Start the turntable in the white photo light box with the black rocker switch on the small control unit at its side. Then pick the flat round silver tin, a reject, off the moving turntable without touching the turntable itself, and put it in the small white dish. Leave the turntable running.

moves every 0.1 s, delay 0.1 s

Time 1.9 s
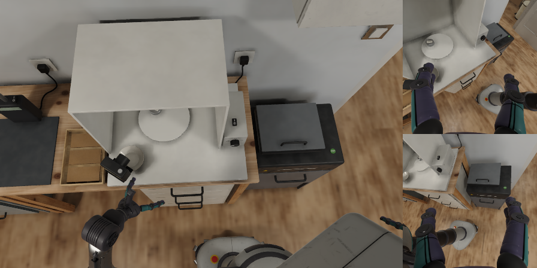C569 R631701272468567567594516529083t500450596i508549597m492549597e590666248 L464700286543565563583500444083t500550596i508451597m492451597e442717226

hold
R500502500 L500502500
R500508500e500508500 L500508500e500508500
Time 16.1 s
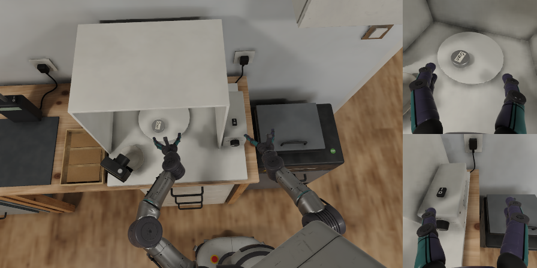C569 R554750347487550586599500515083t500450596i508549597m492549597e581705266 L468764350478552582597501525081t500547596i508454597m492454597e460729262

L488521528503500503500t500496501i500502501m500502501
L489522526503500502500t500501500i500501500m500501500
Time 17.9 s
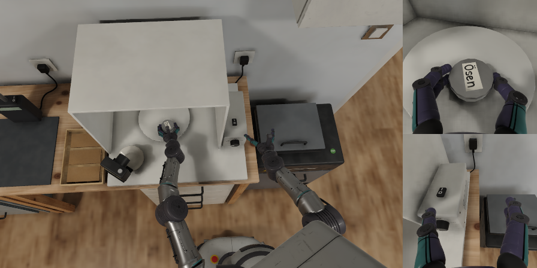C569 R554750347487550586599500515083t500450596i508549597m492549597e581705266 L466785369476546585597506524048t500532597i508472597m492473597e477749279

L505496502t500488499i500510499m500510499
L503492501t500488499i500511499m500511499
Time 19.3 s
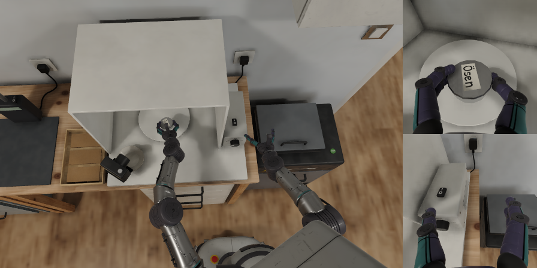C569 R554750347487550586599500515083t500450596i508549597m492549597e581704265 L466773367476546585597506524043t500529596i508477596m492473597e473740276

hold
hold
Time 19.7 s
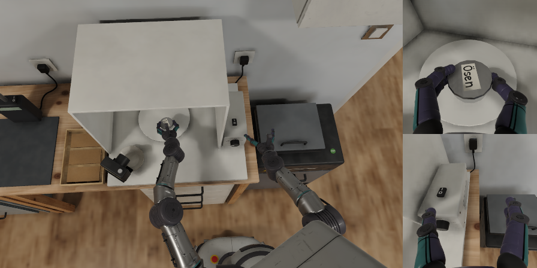C569 R554750347487550586599500515083t500450596i508549597m492549597e581704265 L466773367476546585597506524043t500529596i508477596m492473597e473740276

hold
hold
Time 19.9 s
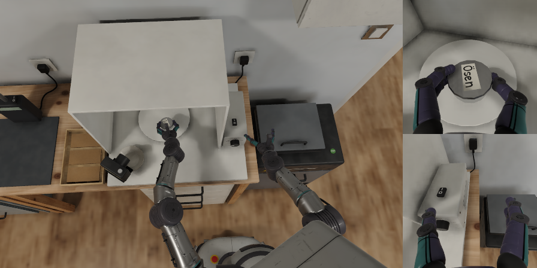C569 R554750347487550586599500515083t500450596i508549597m492549597e581704265 L466773367476546585597506524043t500529596i508477596m492473597e473740276

hold
hold
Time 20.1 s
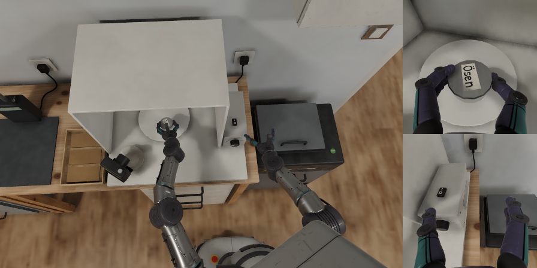C569 R554750347487550586599500515083t500450596i508549597m492549597e581704265 L466773367476546585597506524043t500529596i508477596m492473597e473740276

hold
hold
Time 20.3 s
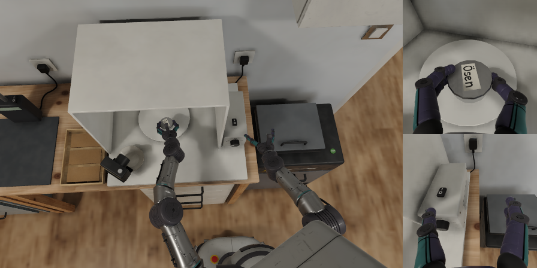C569 R554750347487550586599500515083t500450596i508549597m492549597e581704265 L466773367476546585597506524043t500529596i508477596m492473597e473740276

hold
hold
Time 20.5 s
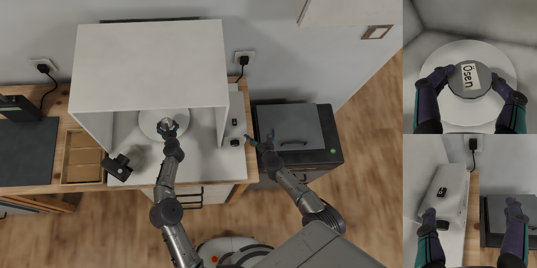C569 R554750347487550586599500515083t500450596i508549597m492549597e581704265 L466773367476546585597506524043t500529596i508477596m492473597e473740276

hold
hold
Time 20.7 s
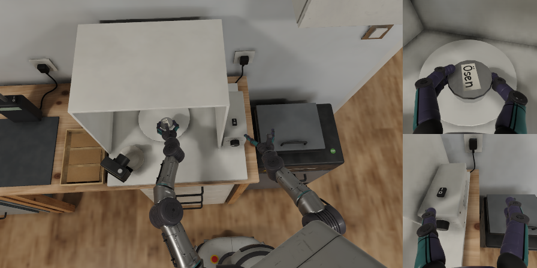C569 R554750347487550586599500515083t500450596i508549597m492549597e581704265 L466773367476546585597506524043t500529596i508477596m492473597e473740276

hold
hold
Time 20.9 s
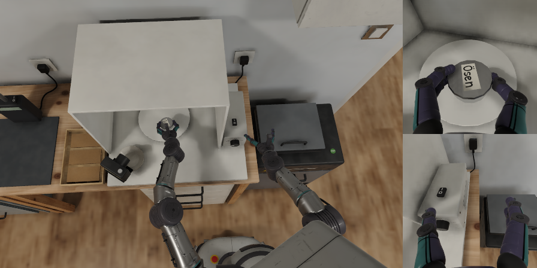C569 R554750347487550586599500515083t500450596i508549597m492549597e581704265 L466773367476546585597506524043t500529596i508477596m492473597e473740276

hold
hold
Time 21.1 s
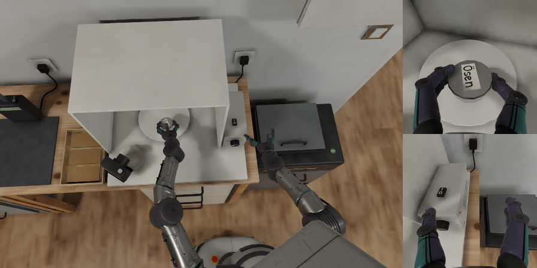C569 R554750347487550586599500515083t500450596i508549597m492549597e581704265 L466773367476546585597506524043t500529596i508477596m492473597e473740276

hold
hold
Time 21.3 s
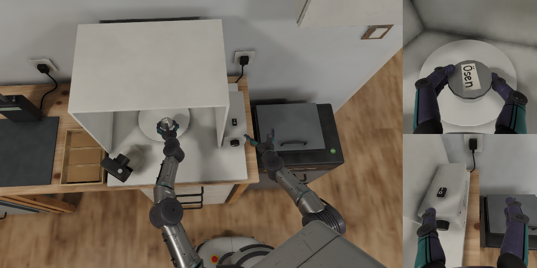C569 R554750347487550586599500515083t500450596i508549597m492549597e581704265 L466773367476546585597506524043t500529596i508477596m492473597e473740276

hold
hold
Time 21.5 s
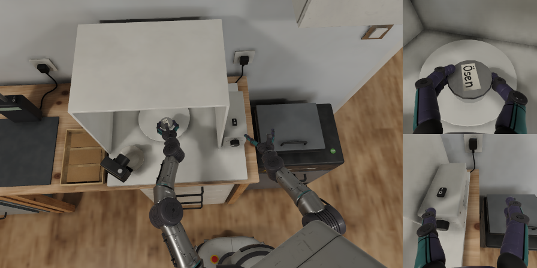C569 R554750347487550586599500515083t500450596i508549597m492549597e581704265 L466773367476546585597506524043t500529596i508477596m492473597e473740276

hold
hold
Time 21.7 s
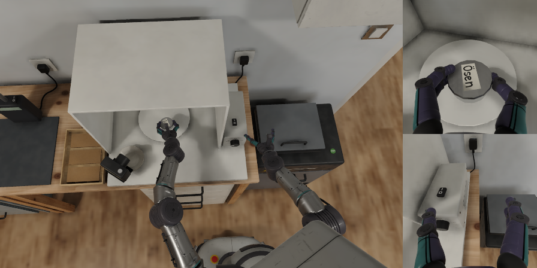C569 R554750347487550586599500515083t500450596i508549597m492549597e581704265 L466773367476546585597506524043t500529596i508477596m492473597e473740276

hold
hold
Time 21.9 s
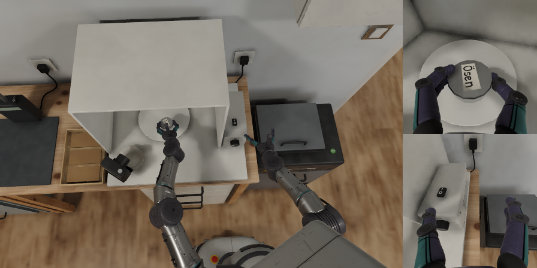C569 R554750347487550586599500515083t500450596i508549597m492549597e581704265 L466773367476546585597506524043t500529596i508477596m492473597e473740276

hold
hold
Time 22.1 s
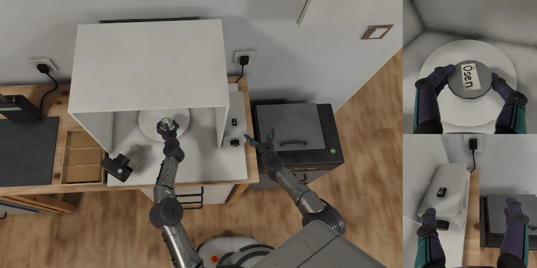C569 R554750347487550586599500515083t500450596i508549597m492549597e581704265 L466773367476546585597506524043t500529596i508477596m492473597e473740276

hold
hold
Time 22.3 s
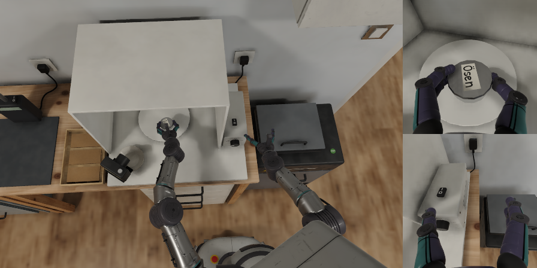C569 R554750347487550586599500515083t500450596i508549597m492549597e581704265 L466773367476546585597506524043t500529596i508477596m492473597e473740276

hold
hold
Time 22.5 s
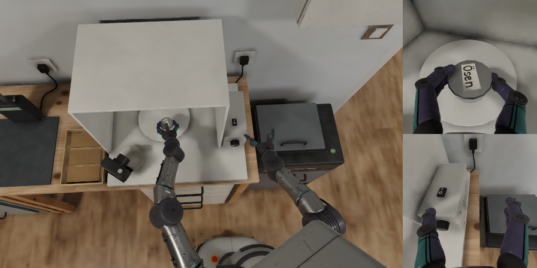C569 R554750347487550586599500515083t500450596i508549597m492549597e581704265 L466773367476546585597506524043t500529596i508477596m492473597e473740276

hold
hold
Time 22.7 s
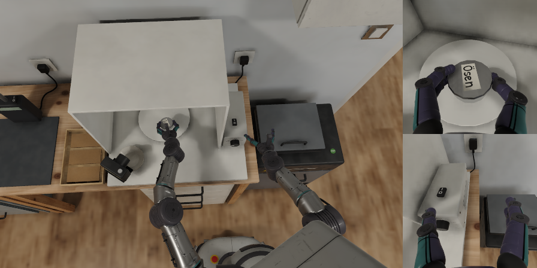C569 R554750347487550586599500515083t500450596i508549597m492549597e581704265 L466773367476546585597506524043t500529596i508477596m492473597e473740276

hold
hold
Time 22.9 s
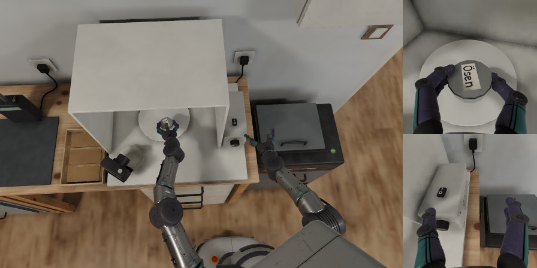C569 R554750347487550586599500515083t500450596i508549597m492549597e581704265 L466773367476546585597506524043t500529596i508477596m492473597e473740276

hold
hold
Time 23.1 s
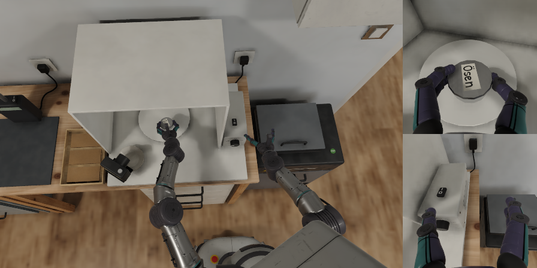C569 R554750347487550586599500515083t500450596i508549597m492549597e581704265 L466773367476546585597506524043t500529596i508477596m492473597e473740276

hold
hold
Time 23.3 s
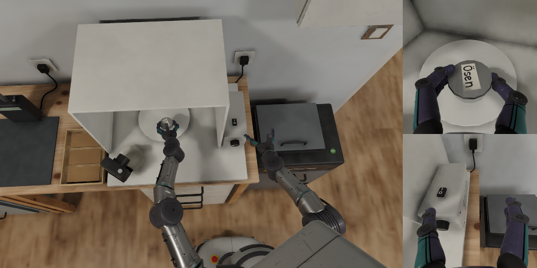C569 R554750347487550586599500515083t500450596i508549597m492549597e581704265 L466773367476546585597506524043t500529596i508477596m492473597e473740276

L498500496500497500500
L496499493500492500500
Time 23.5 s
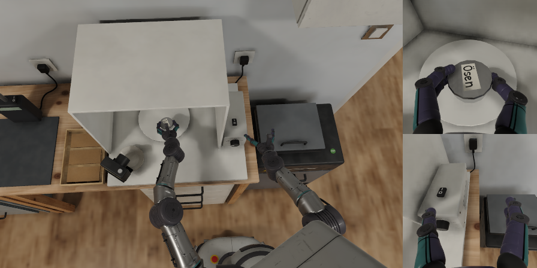C569 R554750347487550586599500515083t500450596i508549597m492549597e581704265 L466773367475546585597506525043t500529596i508477596m492473597e473740276

L493499490500488500500
L492499487500486500500
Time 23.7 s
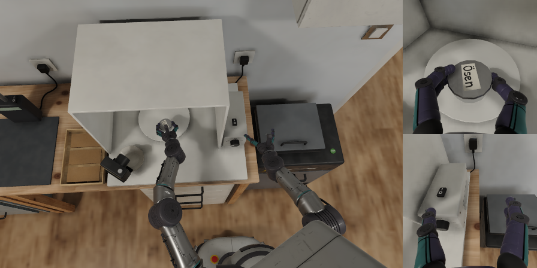C569 R553750347487550586599500515083t500450596i508549597m492549597e581704265 L465773365469546583595506532043t500529596i508477596m492473597e473739276

L491499486501485500500
L490499485501483500500
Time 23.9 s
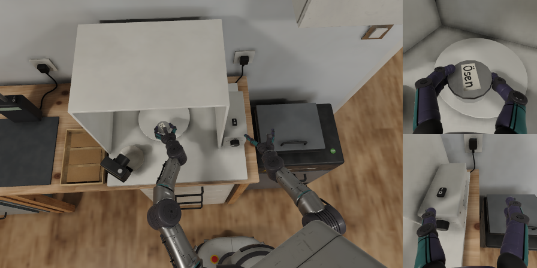C569 R554750347487550586599500515083t500450596i508549597m492549597e581704265 L463773362460546579590505542043t500529596i508477596m492473597e472738275

L488500484500482500500
L488501485500483500500e499501500
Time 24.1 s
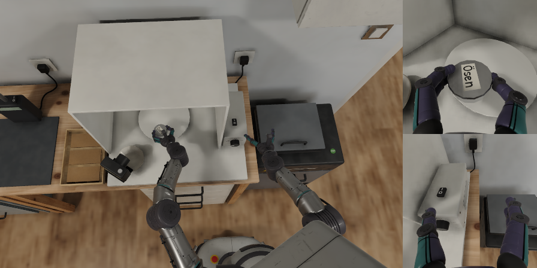C569 R554750347487550586599500515083t500450596i508549597m492549597e581704265 L460773358450545574584505554043t500529596i508477596m492473597e472737275

L487502485500483500500
L486502485500482500500
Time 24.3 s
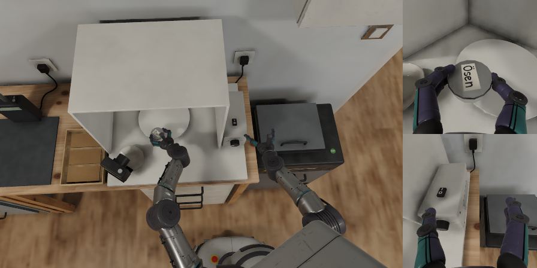C569 R554750347487550586599500515083t500450596i508549597m492549597e581704265 L457774355441545566576505565043t500529596i508477596m492473597e471737274

L486503486500482500500
L485504486500482500500
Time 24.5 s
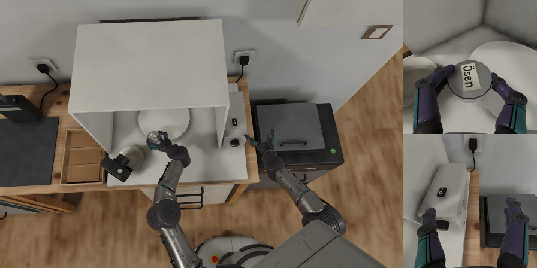C569 R554750347487550586599500515083t500450596i508549597m492549597e581704265 L454774352432545558566505575043t500529596i508477596m492473597e472737275

L484504486500483500500
L484504487500484500500
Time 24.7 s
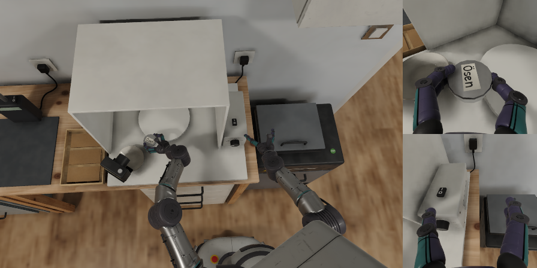C569 R554750347487550586599500515083t500450596i508549597m492549597e581704265 L450775348425545548556505583043t500529596i508477596m492473597e473738276

L484505489500485500500
L485505490499486500500
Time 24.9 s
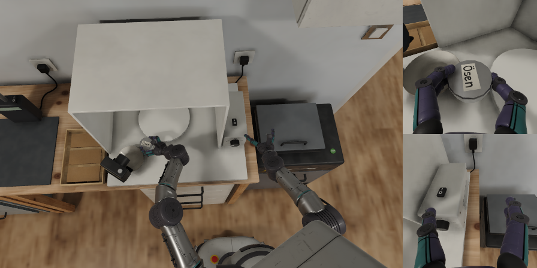C569 R554750347487550586599500515083t500450596i508549597m492549597e581704265 L446776345420545538545505589043t500529596i508477596m492473597e473740276

L486505492500488500500
L487505493500490500500
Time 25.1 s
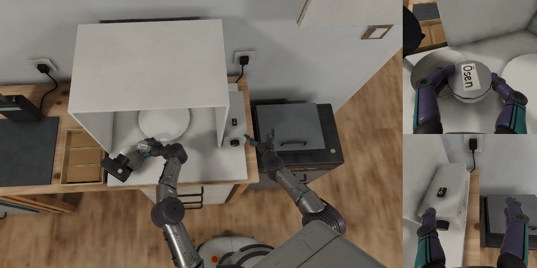C569 R554750347487550586599500515083t500450596i508549597m492549597e581704265 L443777343416545530536505593043t500529596i508477596m492473597e474742277

L490504494500491500500
L492502495500493500500
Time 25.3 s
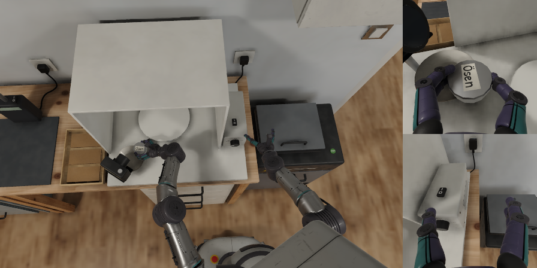C569 R553750347487550586599500515083t500450596i508549597m492549597e581704265 L440779342414546523529505596043t500529596i508477596m492473597e475744278

L496501497
L499500499
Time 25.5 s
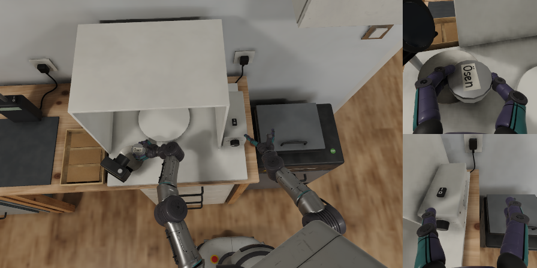C569 R554750347487550586599500515083t500450596i508549597m492549597e581704265 L438779341413546519524505597043t500529596i508477596m492473597e476745279

hold
hold
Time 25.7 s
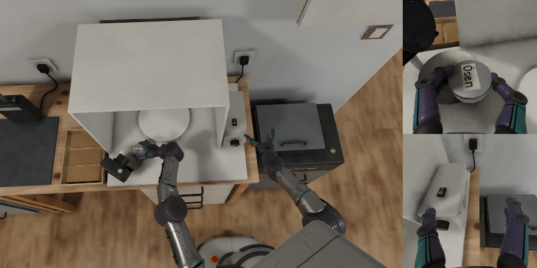C569 R554750347487550586599500515083t500450596i508549597m492549597e581704265 L438779341413546519524505597043t500529596i508477596m492473597e476745279

hold
hold
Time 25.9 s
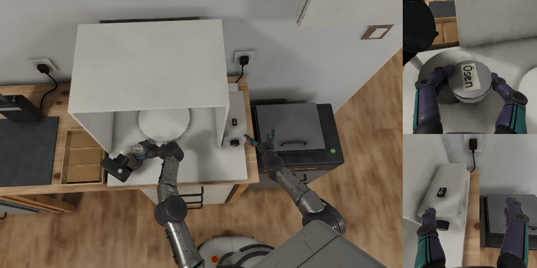C569 R554750347487550586599500515083t500450596i508549597m492549597e581704265 L438779341413546519524505597043t500529596i508477596m492473597e476745279

hold
hold
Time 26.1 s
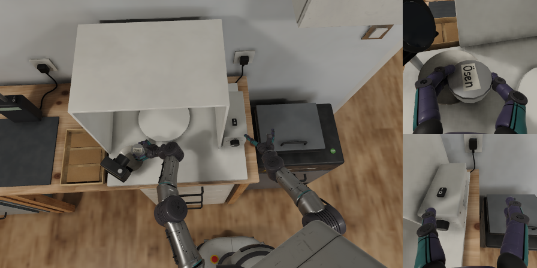C569 R554750347487550586599500515083t500450596i508549597m492549597e581704265 L438779341413546519524505597043t500529596i508477596m492473597e476745279

L494503497500498500500
L489506493500496500500
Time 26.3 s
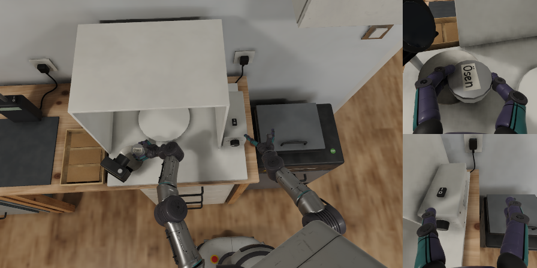C569 R554750347487550586599500515083t500450596i508549597m492549597e581704265 L438779341413546519524505597043t500529596i508477596m492473597e476745279

L488508492500496500500
L489508493500496500500
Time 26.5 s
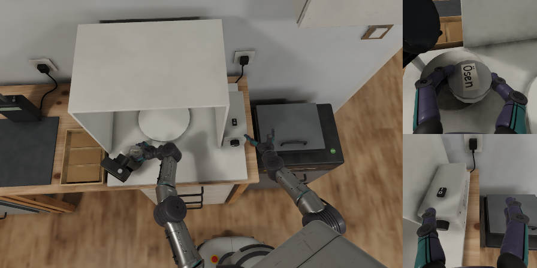C569 R554750347487550586599500515083t500450596i508549597m492549597e581704265 L435781339412546516521505598043t500529596i508477596m492473597e476746278

L491507494500497500500
L492506494500498500500
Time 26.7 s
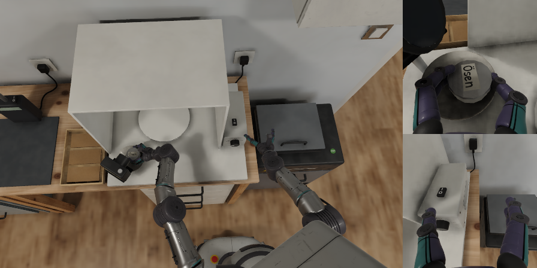C569 R554750347487550586599500515083t500450596i508549597m492549597e581704265 L433783337412546514518505598043t500529596i508477596m492473597e475748278

L493506495500498500500
L495506496
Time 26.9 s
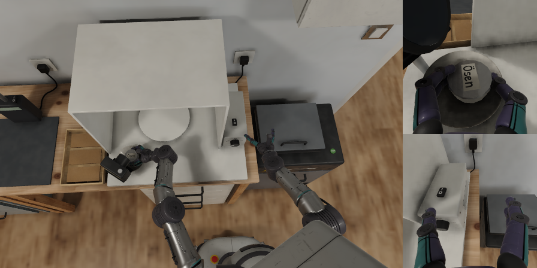C569 R554750347487550586599500515083t500450596i508549597m492549597e581704265 L431784336412546512517505598043t500529596i508477596m492473597e474749278

L497504498
L498503498
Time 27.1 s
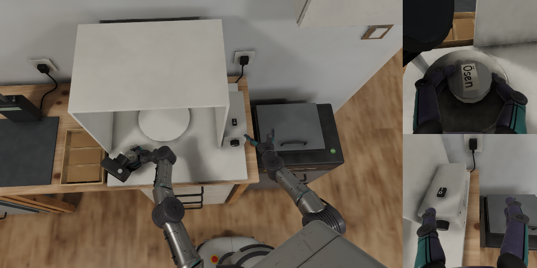C569 R554750347487550586599500515083t500450596i508549597m492549597e581704265 L430786336412546512516505599043t500529596i508477596m492473597e474749278

hold
hold
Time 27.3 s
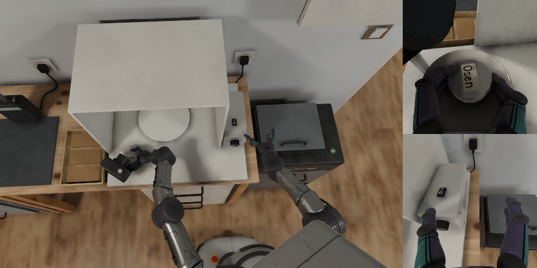C569 R554750347487550586599500515083t500450596i508549597m492549597e581704265 L430786335412546512516505599043t500529596i508477596m492473597e473750277

hold
hold
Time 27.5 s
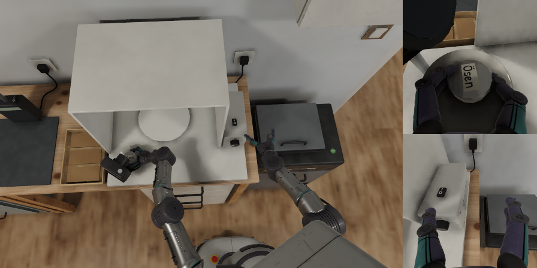C569 R554750347487550586599500515083t500450596i508549597m492549597e581704265 L430786335412546512516505599043t500529596i508477596m492473597e473750277

hold
hold
